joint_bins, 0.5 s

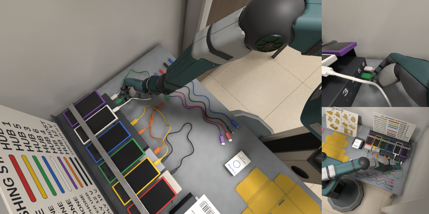R joints -40 84 71 -31 61, 590 485 37, 5 73 -68, 100 -9 -2, 0, tips 14 38 124, 16 55 125, 7 44 66. Torso joints 814. Base. Camera 258 502 719, 27 -16 -95, -64 -77 -5

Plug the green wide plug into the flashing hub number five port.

126 130 123 131 128 0 128 128 128 127 129 128 128 127 129 128 128 128 128
